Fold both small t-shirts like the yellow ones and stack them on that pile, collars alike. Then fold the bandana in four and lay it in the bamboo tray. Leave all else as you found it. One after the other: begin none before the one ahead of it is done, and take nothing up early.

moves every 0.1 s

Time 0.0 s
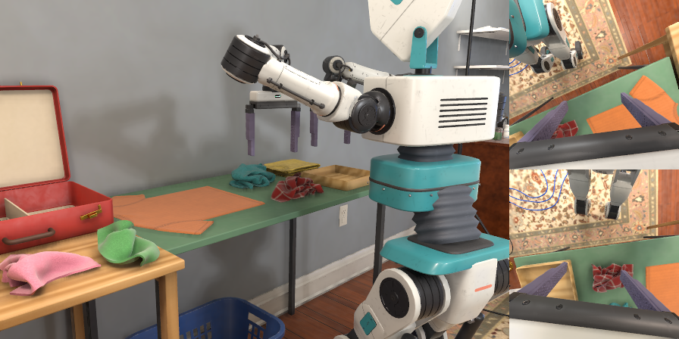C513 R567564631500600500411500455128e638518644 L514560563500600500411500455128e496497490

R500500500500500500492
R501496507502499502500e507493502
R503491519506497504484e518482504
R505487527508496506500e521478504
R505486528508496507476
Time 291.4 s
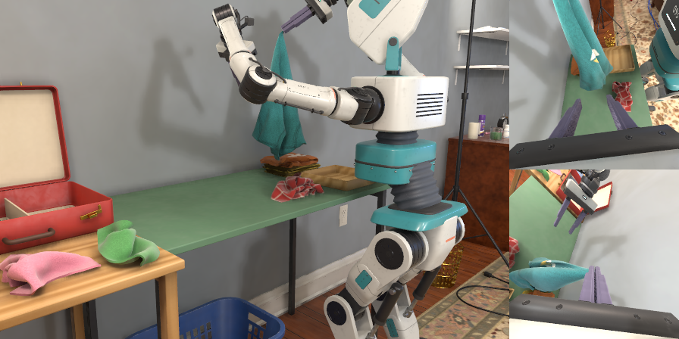C513 R527464677418557503450426545002e628475707 L497516639528581551577513437060e503511555

R518496505512496500500 L517515499489503505500
R520496506512495500500 L517517499489502505500
R523497507513495500500 L518519499490503505500
R525498508513495499500 L519521499490503505500
R526497508512495499500 L519523499490503505500
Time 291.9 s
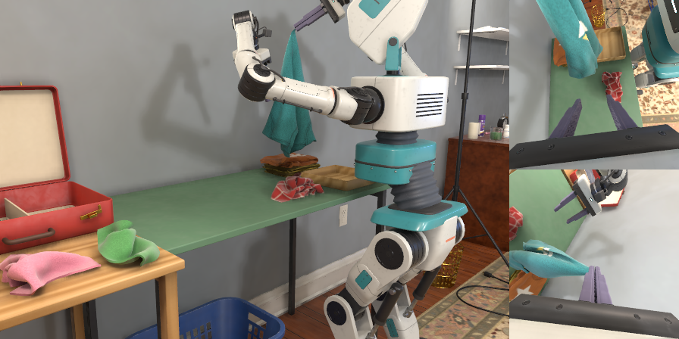C513 R540462681417556509447418520002e637474712 L507527638521593531572507431060e502510558

R528498509512495499500 L520525499490503505500
R529499511513496500500 L521526500489502505500
R530499512513496500500 L521527500489502505500
R529499511511496499500 L520526500491503505500
R518500506507497499500 L512516500495502503500
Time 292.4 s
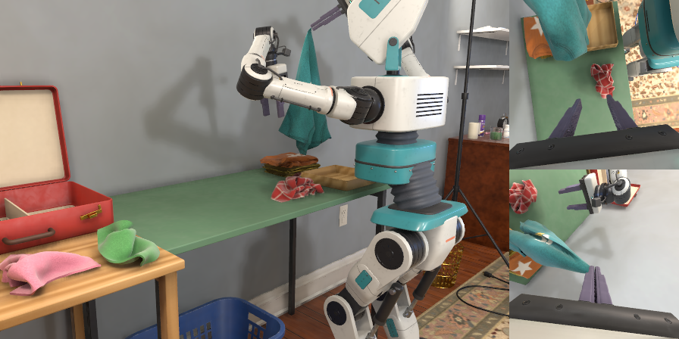C513 R555461686416553515446416497002e648475718 L518541638512598512568501427060e501509564

R506500501
hold
hold
hold
hold
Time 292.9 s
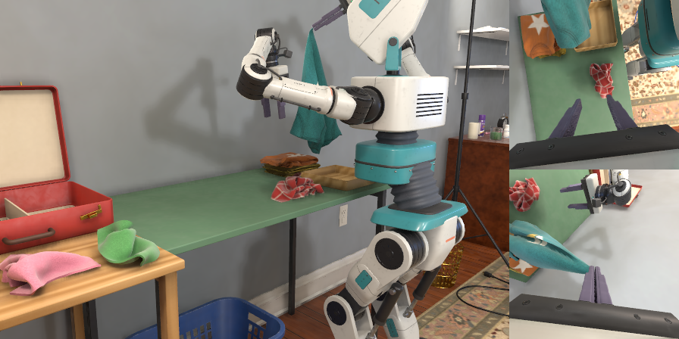C513 R556461686416553515446416496002e649475718 L518541638512599512568501427060e500509564

hold
hold
hold
hold
hold
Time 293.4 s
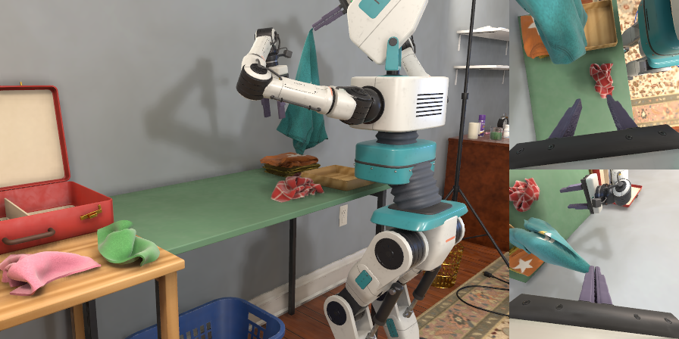C513 R556461686416553515446416496002e649475718 L518541638512599512568501427060e500509564

hold
hold
hold
hold
hold
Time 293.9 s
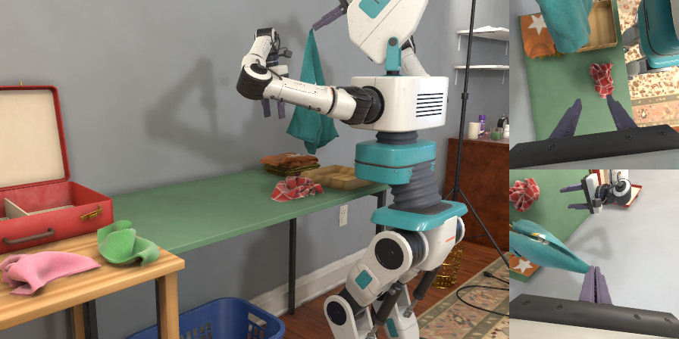C513 R556461686416553515446416496002e649475718 L518541638512599512568501427060e500509564

hold
B494500500
B480500500
B464500500
L503498497500500500500 B454500500
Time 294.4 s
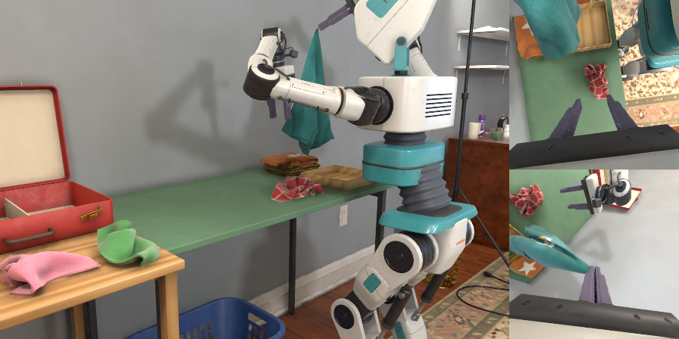C513 R560462681417553515446416496002e655475712 L523541633512599512568500427060e506509558

L502499498 B453500500
B460500500
B474500500
B491500501
B501500505
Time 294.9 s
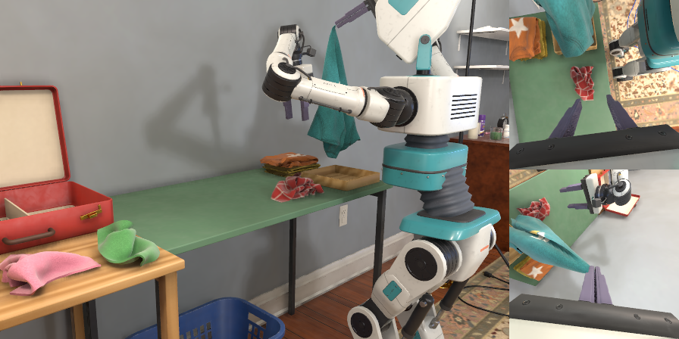C513 R573461667416553515446416495002e667475699 L536541619512599512568501427060e518509545

B503500511
B502500517
B501500524
L500500499 B501500531
B502500537
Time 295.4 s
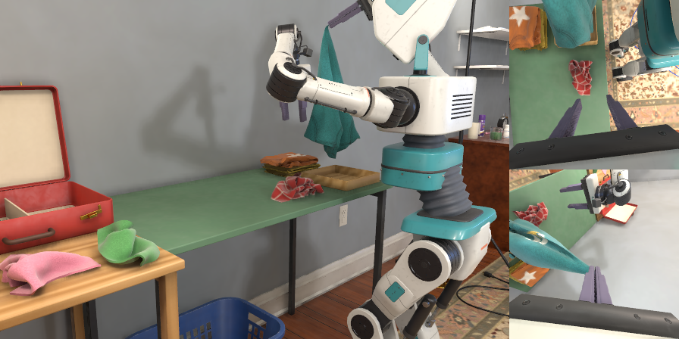C513 R566461662415553507447416491002e658475701 L533541610511599513574500433060e521509537

B502500543
R499500499 B502500549
B503500554
L500500499 B503500559
B503501564
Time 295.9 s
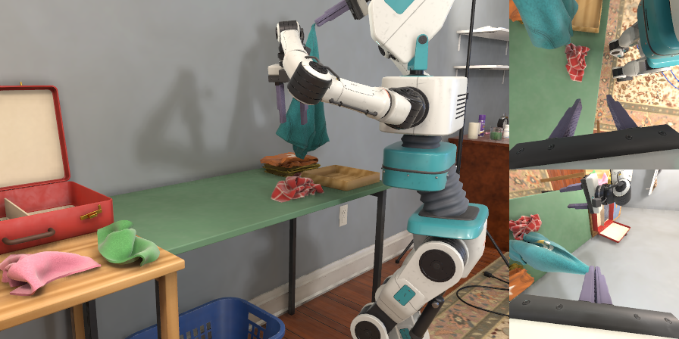C513 R552461645416553490449416480002e636475703 L531541588508599515586500450060e533509515

B504501568
B504500571
B504500575
B504500578
L500500499 B505500580
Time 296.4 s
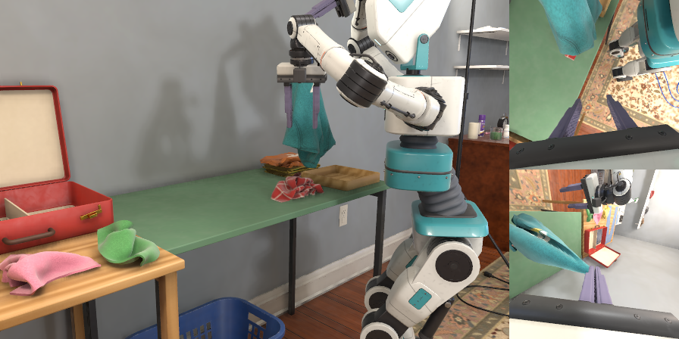C513 R540461619422553467457416467002e604475698 L535541558504598517597500476060e558510489

B505500582
B505501583
B504501583
B504500584
B505500584
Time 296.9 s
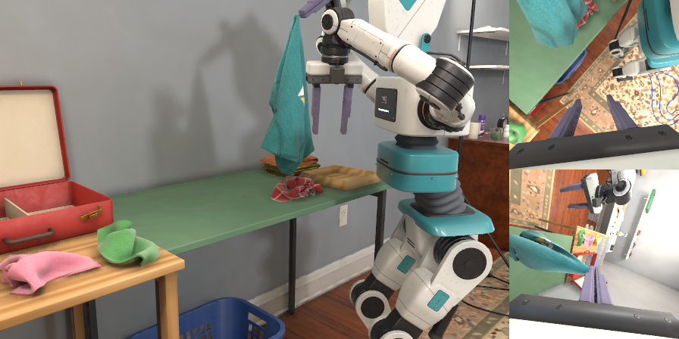C513 R535461589435553446468416456002e572475681 L548541530499598517600500505060e593510468

B505500582
B504500580
B504501579
B504501576
B504500573
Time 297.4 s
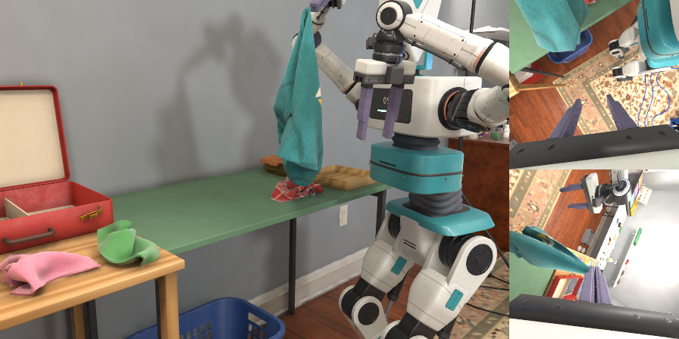C513 R541461555456553428484416448002e547475657 L573541503493598516593500537060e632510460

B504500569
B504500565
B504500561
B503500556
B503500551
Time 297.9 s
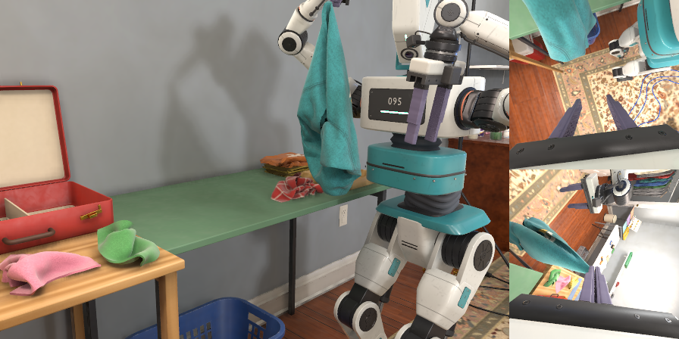C513 R551461534474553419497416446002e533475633 L594541490490598514582500558060e663510463

B502500545
B502500539
L499500501 B502500533
B502500527
R499500501 L499500500 B501500521
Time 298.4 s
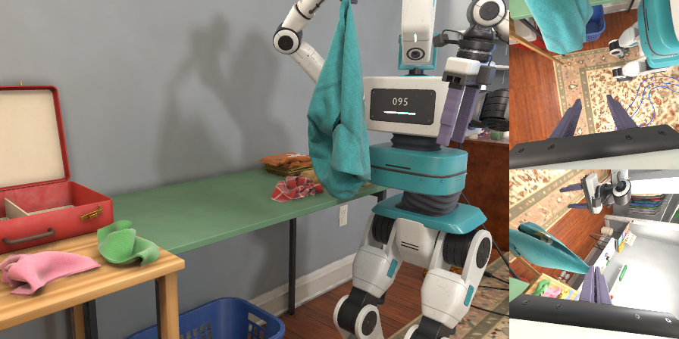C513 R558461523484553417504416446002e527475617 L606541486488598513574500568060e680509467

B500500514
B500500507
B503500501
R499500500 L499500500 B510500499
B519500500
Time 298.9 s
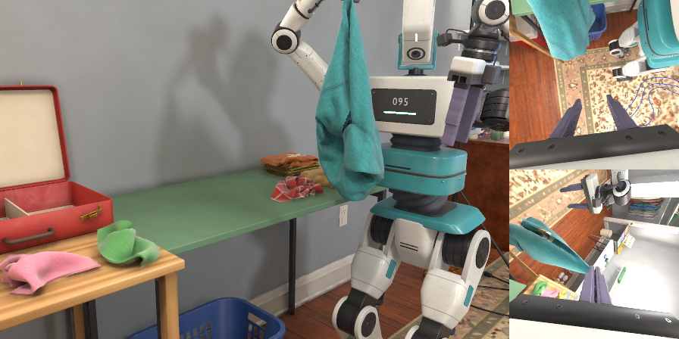C513 R559461521486553416505416446002e525475614 L608541484488599512572500569060e682509467

B529500500
B537500500
B545500500
B552500500
B558500499
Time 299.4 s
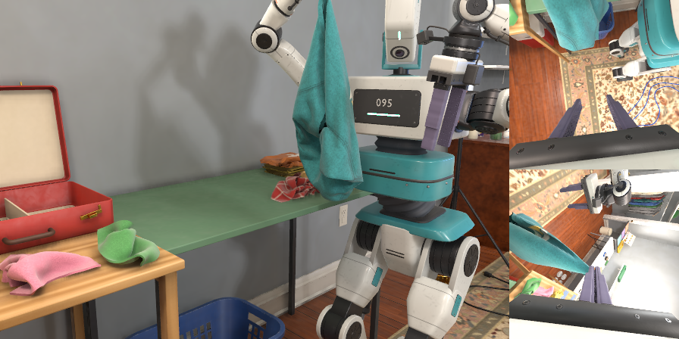C513 R543461506486553416505416446002e510475599 L592541470488599512572500569060e666509453

B562500499
B565500500
B567500500
B568500500
L500500500 B567500499
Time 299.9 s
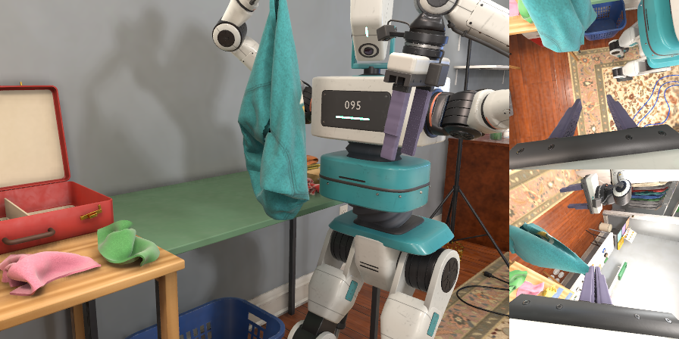C513 R514461479486553416505416446002e483475575 L563541442488599512572500569060e640509428

B565500499
B562500500
B558500500
B552500500
B545500499
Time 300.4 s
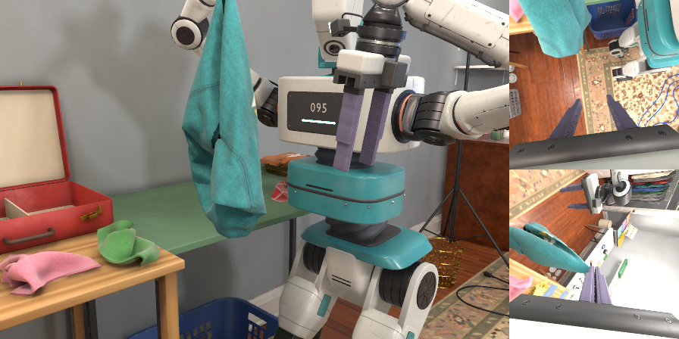C513 R490461457486553416505416446002e459475552 L539541420488599512572500569060e615509405

B537500499
B528500500
B519500500
B510500500
B503500499
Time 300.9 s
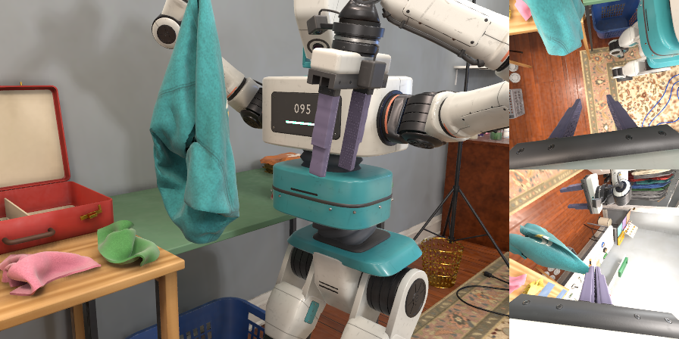C513 R482461449486553416505416446002e449475543 L530541413488599513572500569060e605509396

B501500494
B501500487
B502500480
B503500474
B503500468
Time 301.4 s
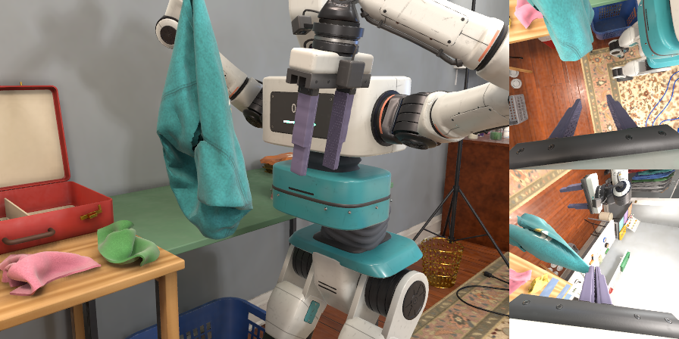C513 R477461454480553417501416446002e450475548 L523541414489599513577500564060e597509393

R499500501 L499500500 B504500461
B504500455
B505500450
B505500445
B505500440
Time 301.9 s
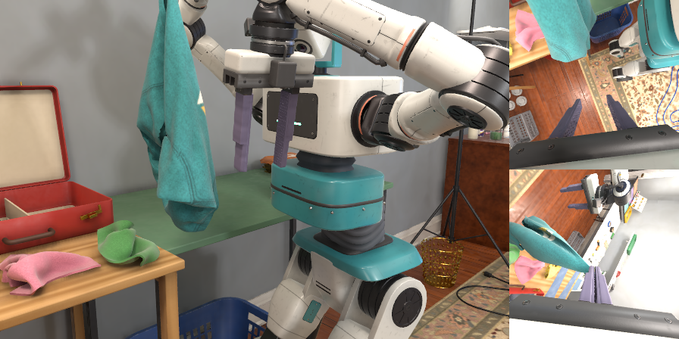C513 R463461469465553423491416447002e454476565 L501541421492599515588500548060e571509386

B505499435
L500500501 B506499431
Le501496501 B507500428
B507500425
L500500500 B507499422
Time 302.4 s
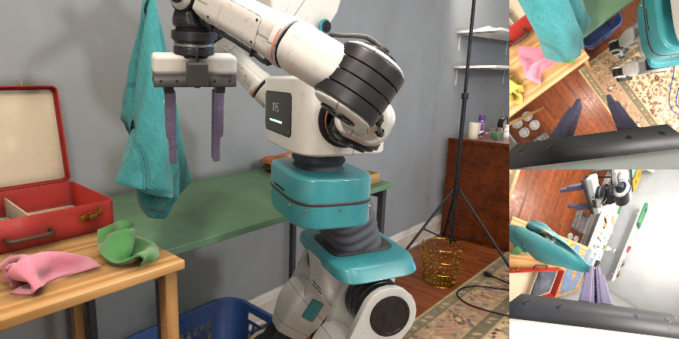C513 R449461494446553435477416451002e466475589 L473541437496599517597500523060e532508384

B507499419
B507500417
B507500417
R501499500 B507499417
R500499501500501500500 B507499416
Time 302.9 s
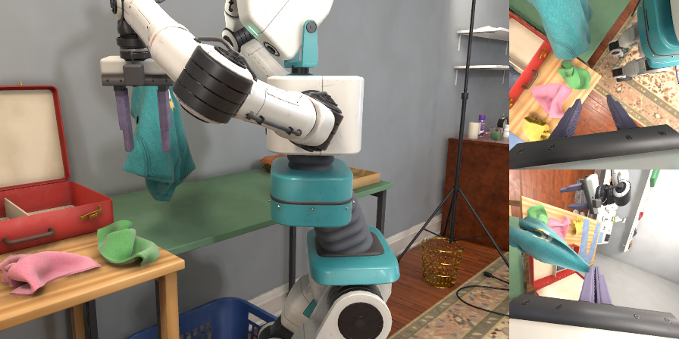C513 R443461526428553455463416461002e488475611 L447541465502599517600500491060e488508396

B507499416
B507500418
B507500420
B507500422
B507499424
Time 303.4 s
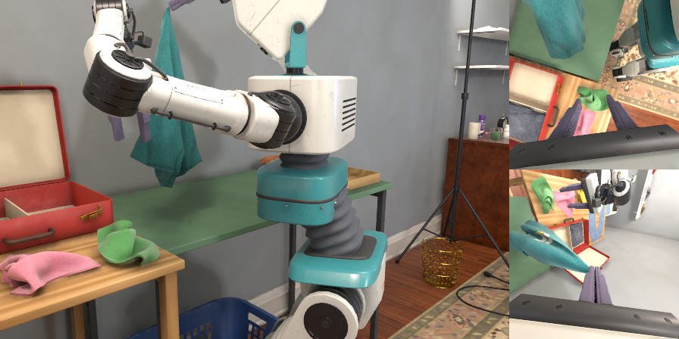C513 R446461558417553480452416474002e516475624 L432541499507599516592500461060e449508421

B506499428
B506500431
R501500499 B506500435
B505500440
B505499445
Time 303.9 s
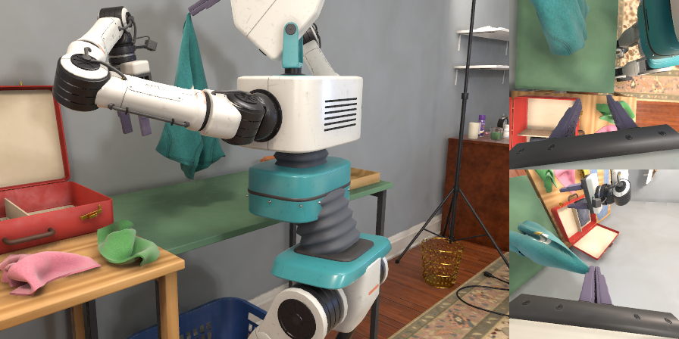C513 R456461582415553501447416487001e541475629 L427541528510599514580500439060e424508449

B504500450
B504500456
R499500499 L499500499 B503500462
B503500468
B502500474
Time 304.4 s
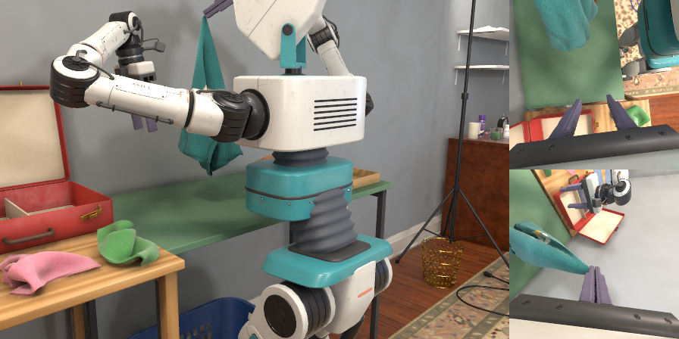C513 R465461595416553514446416495001e557475629 L428541546512599512570500428060e412508470

L500500499 B502500480
B501500487
R499500499500499500500 B501500494
B505500499
B514500500
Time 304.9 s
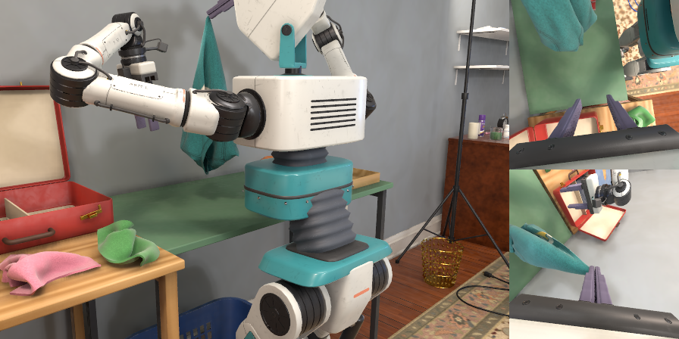C513 R466461598416553516446416496001e560475629 L428541550512599512567500426060e409509476

B520500500
B515500500
hold
hold
hold
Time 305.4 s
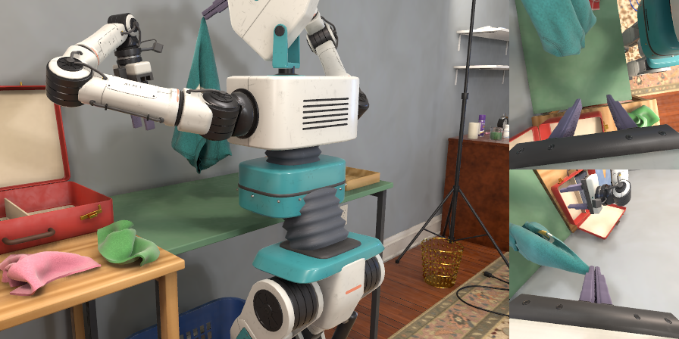C513 R463461602416553516446416496001e556475633 L425541554513599512567500426060e406509481

hold
hold
hold
hold
hold
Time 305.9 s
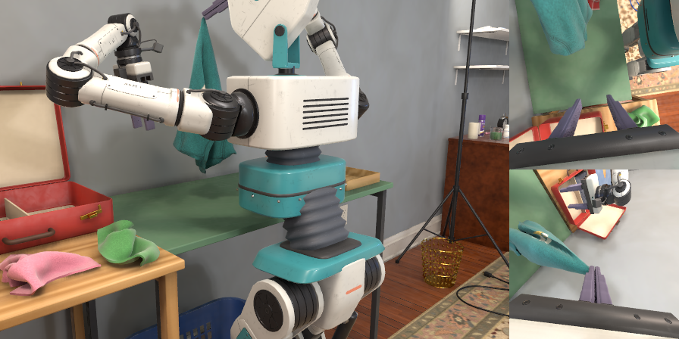C513 R462461602417553516446416496001e556475633 L425541554513599512567500426060e406509480

hold
hold
hold
hold
hold
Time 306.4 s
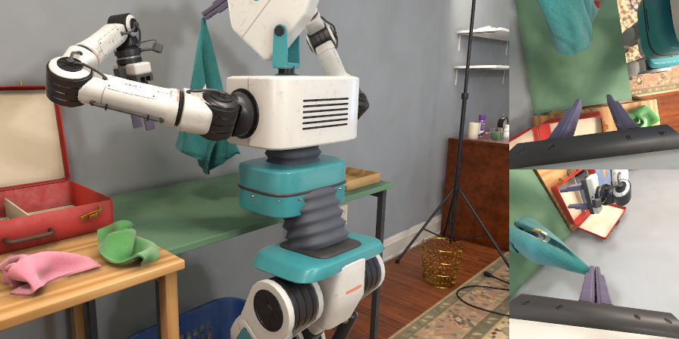C513 R462461602417553516446416496001e556475633 L424541555513599512567500426060e406509480

hold
hold
hold
hold
hold
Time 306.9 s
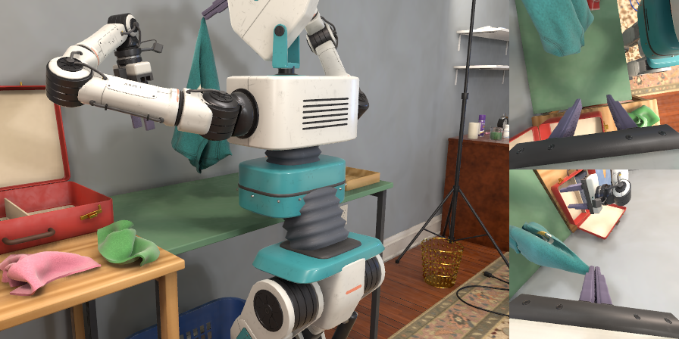C513 R462461602417553516446416496001e556475633 L425541555513599512567500426060e406509480

hold
hold
hold
hold
hold
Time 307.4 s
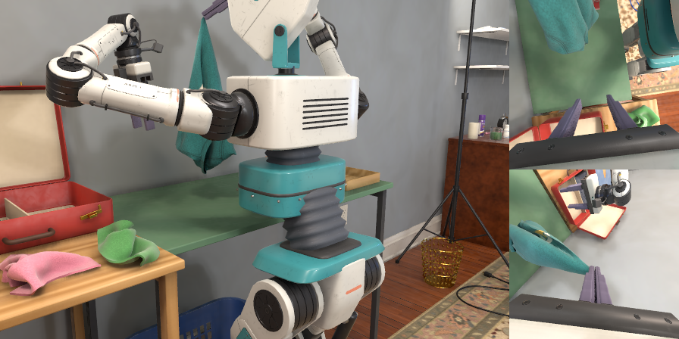C513 R462461602417553516446416496001e556475633 L425541555513599512567500426060e406509480

hold
hold
hold
hold
hold
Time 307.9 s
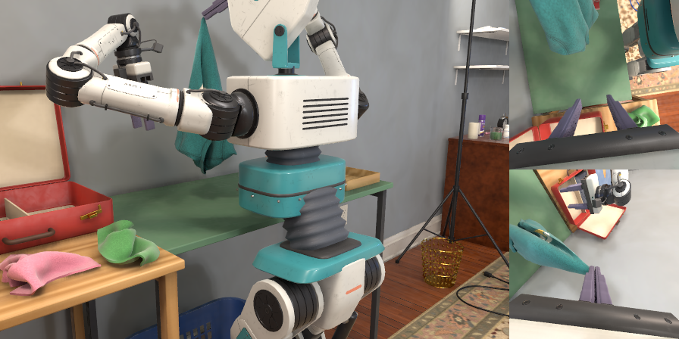C513 R462461602417553516446416496001e556475633 L425541555513599512567500426060e406509480

hold
hold
hold
hold
hold
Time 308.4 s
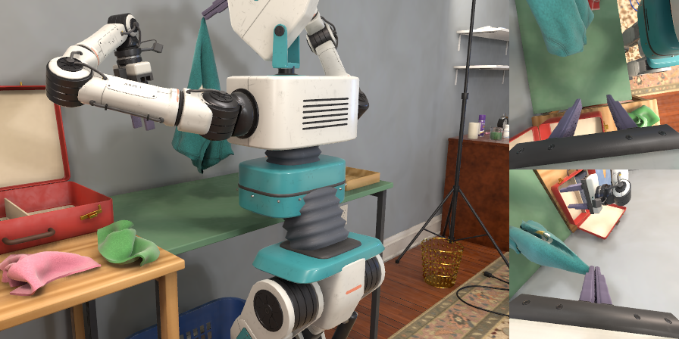C513 R462461602417553516446416496001e556475633 L425541555513599512567500426060e406509480

hold
hold
hold
hold
hold
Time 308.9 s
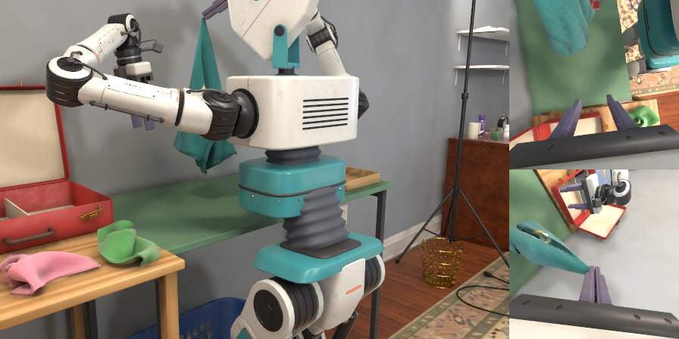C513 R462461602417553516446416496001e556475633 L425541555513599512567500426060e406509480

hold
hold
hold
hold
hold
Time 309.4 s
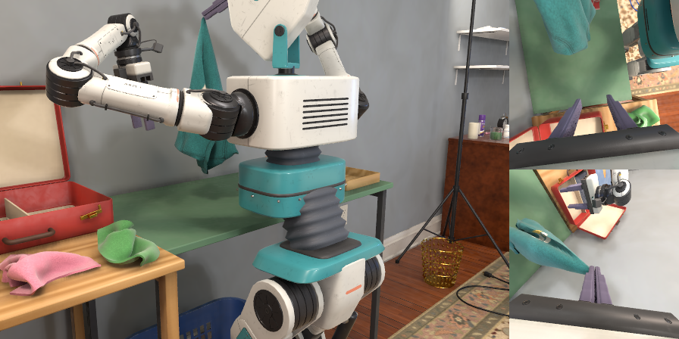C513 R462461602417553516446416496001e556475633 L425541555513599512567500426060e406509480

hold
hold
hold
hold
hold
